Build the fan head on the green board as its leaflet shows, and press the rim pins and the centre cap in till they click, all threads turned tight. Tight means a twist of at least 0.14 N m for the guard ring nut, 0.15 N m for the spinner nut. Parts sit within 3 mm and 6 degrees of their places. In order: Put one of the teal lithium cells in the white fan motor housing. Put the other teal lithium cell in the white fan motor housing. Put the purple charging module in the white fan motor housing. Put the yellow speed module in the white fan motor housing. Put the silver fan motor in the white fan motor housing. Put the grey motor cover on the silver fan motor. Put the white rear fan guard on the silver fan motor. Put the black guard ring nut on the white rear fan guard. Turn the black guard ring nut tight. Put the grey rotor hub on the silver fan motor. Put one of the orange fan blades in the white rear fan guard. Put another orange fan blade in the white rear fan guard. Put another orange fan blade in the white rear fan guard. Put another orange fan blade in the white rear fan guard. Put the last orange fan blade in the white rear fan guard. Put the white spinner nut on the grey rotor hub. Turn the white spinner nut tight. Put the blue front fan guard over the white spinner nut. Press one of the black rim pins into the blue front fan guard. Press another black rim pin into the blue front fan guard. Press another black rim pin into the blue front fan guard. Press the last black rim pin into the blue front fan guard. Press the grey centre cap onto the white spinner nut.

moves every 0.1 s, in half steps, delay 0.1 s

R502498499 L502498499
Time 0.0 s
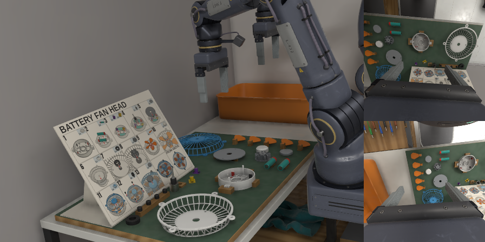C516 R565568631500600500445500416110e642504615 L515579568500600500446500416110e551504500

B500505500
B500518500
B499534500
B499547500
B499553500
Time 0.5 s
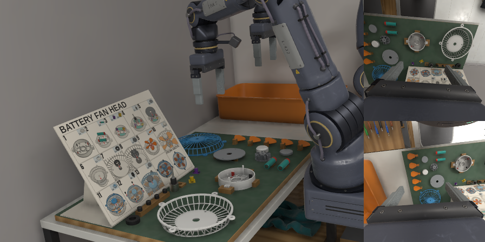C516 R559568621500600500445500416110e635504605 L509579557500600500446500416110e545504489

B499552500
R503500501 L503500501 B499543501
B500531501
B500514500
hold
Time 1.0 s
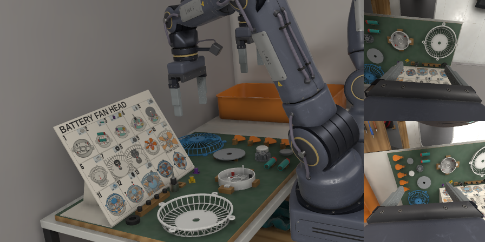C516 R548568603500600500446500416110e625504588 L498579539500600500446500416110e534504472

hold
hold
hold
hold
hold
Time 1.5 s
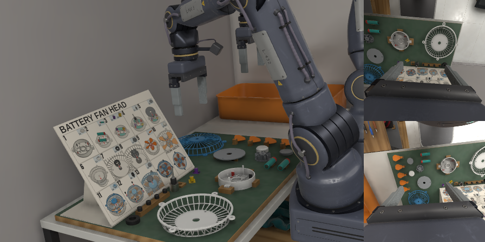C516 R548568604500600500445500416110e625504588 L498579540500600500446500416110e534504473

hold
R506530495500478500460
R509564490500456500460
R513596485500434500460
R514614483500420500460
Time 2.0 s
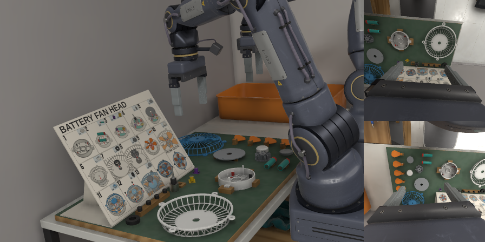C516 R550580602500600500471500404089e625504589 L498579540500600500446500416110e534504473

R518626481500412500460
R516628482501410502460
R516624482501410502467
R516622482500412500500
R516624482500412500500
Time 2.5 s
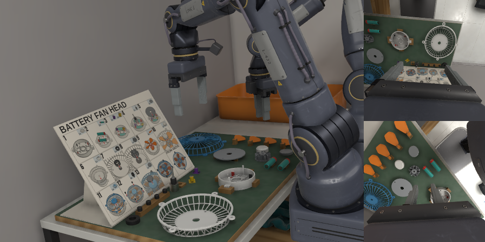C516 R553614598500600500550500413029e615507596 L498579540500600500446500416110e534504473

R514614483500420500500
R513588485500436500500
R510558489499456503500
R504526494501480502500
R503508497
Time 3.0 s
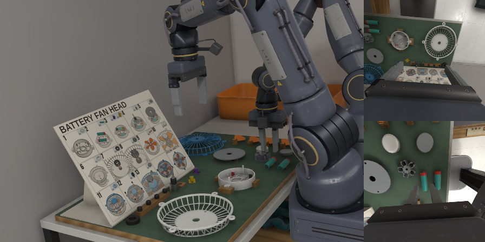C516 R556635595500600500586500448029e603514604 L498579540500600500446500416110e534504473

R502500499500500500500
R502498499
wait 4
R502498499
hold
R502498499
hold
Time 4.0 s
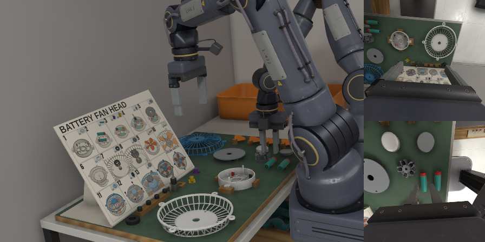C516 R556634595500600500586500448029e603514605 L498579540500600500446500416110e534504473

hold
R500524500500502500500
R500546500500504500500
R500548500500504500500
R500532500
R501516497
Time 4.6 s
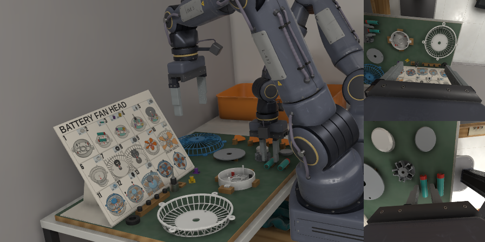C516 R556643595500600499584500446029e596518607 L498579540500600500446500416110e534504473

R502504499
hold
R502498499500500500497
hold
hold
hold
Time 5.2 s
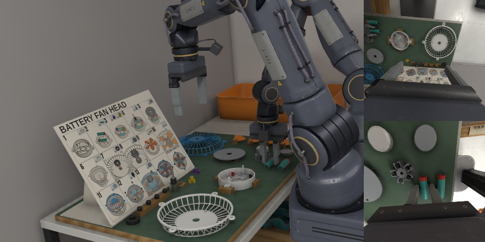C516 R556644595500600499584499446026e595518607 L498579540500600500446500416110e534504473

R500498500501500502497
hold
R501498497500500500497
hold
R502500499500500500497
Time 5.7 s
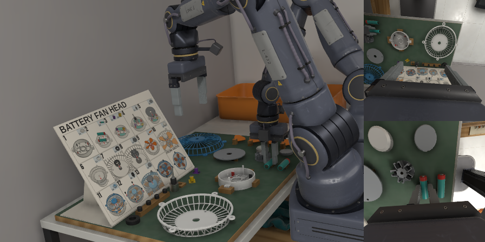C516 R556644595500600500584500446020e595518607 L498579540500600500446500416110e534504473

hold
R502500499502500499497
hold
R502500499500500500500
hold
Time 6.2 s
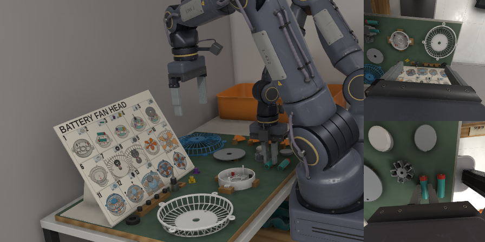C516 R556644595500600500584500446017e595518607 L498579540500600500446500416110e534504473

hold
R499474498 L502514475
R494448496 L502532451
R477434482504500498500 L503550422
R455440468 L500562408
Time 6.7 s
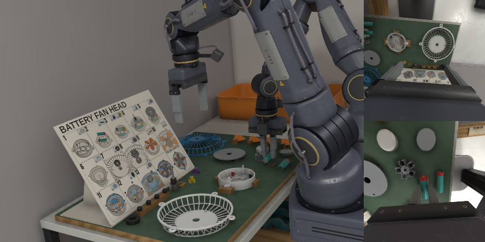C516 R554635594500600501584500446017e600515604 L498585532500600500445500416110e537503467

R423458449505500498500 L499570400
R401478435506498495500 L501568399
R390490426508498494500 L501566403
R396496428509500496500 L502560411
R414508440507500497500 L502546431
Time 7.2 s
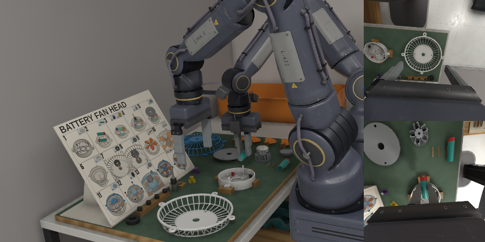C516 R528629578505600507585500447017e580519596 L498603506500600500446500416110e542503456

R440522459e432538480 L502528455
R470534481 L504512479
R490540493
R500526500 L503498501
hold
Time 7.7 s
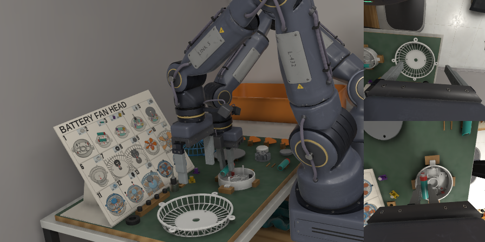C516 R520637572506599508585500447017e568526593 L498607500500600500446500416110e543503454

hold
hold
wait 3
L504498498
R503498501502500499500
hold
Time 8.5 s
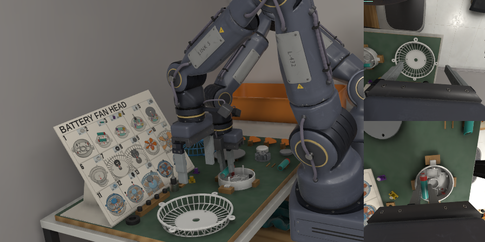C516 R520637572506599509585500447017e568526593 L498607500500600500446500416110e544503454

hold
R502508499 L503498501
R502516499498500501500
R500514500
R500506500
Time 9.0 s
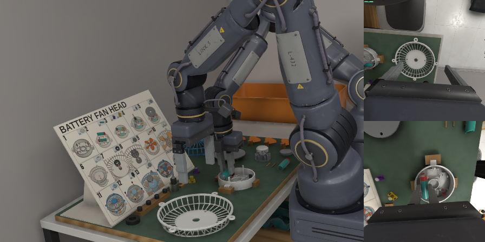C516 R520639572506600508585500447017e567527593 L498607500500600500446500416110e544503454

R498502496
hold
R502502499495500504500
R502506499490500507500
R502508499488500508500
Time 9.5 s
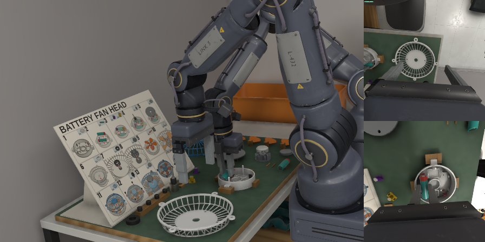C516 R519641572503600505585500447017e567528595 L498607500500600500446500416110e544503454

R503510501488500508500
R503508501
R503506501
hold
hold
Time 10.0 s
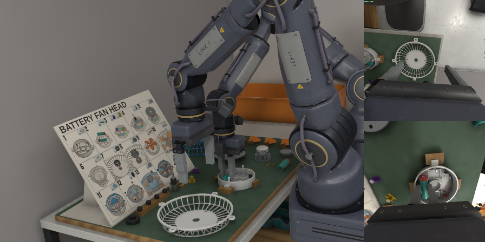C516 R519643572500600500585500447017e568529598 L498607500500600500446500416110e544503454

hold
hold
hold
R504498500
hold
hold
hold
R502500499500500500505
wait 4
R503498501
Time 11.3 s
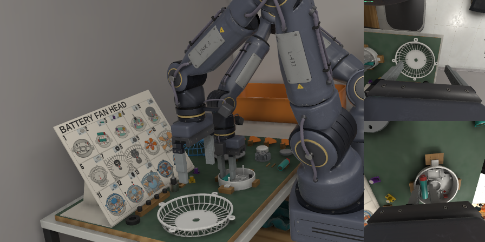C516 R520643572500600500585500447022e569528598 L498607500500600500446500416110e544503454

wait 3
R502492499
R502482499
R504464500
R512448503500500500506
R540448515
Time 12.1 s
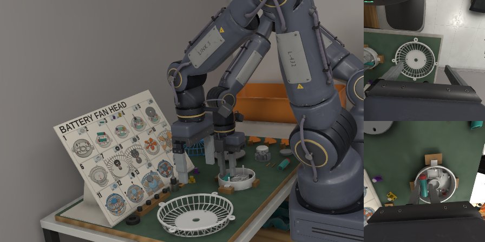C516 R520637572500600500585500447022e573525598 L498607500500600500446500416110e543503454

R571458525
R597476536
R610492541
R610502541
R611502542
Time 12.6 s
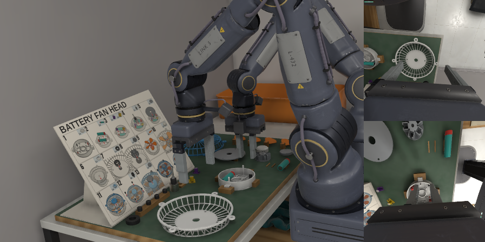C516 R542630580500600500585500447028e595514601 L498607500500600500446500416110e543503454

R605502539
R599504535
R570514524
R534522511
R513518505
